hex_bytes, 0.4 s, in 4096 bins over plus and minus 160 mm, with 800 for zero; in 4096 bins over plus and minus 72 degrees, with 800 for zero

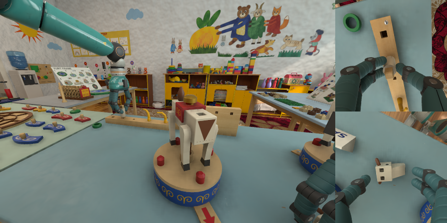R 228 182 101, 0 100 0, -98 0 -20, 74, tips 0 -46 146, 12 45 147, -12 45 147. L -205 169 516, 0 100 -1, 50 1 87, 15, tips 0 16 144, 12 -16 146, -12 -16 146. Base. Head 25 19. Camera 238, 0 33 94, 100 0 0

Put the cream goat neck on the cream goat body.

8008008008008008006968008008008008008008008008006817614A47FD8008ABFFF8007F27F8800800800800800800800800800800800
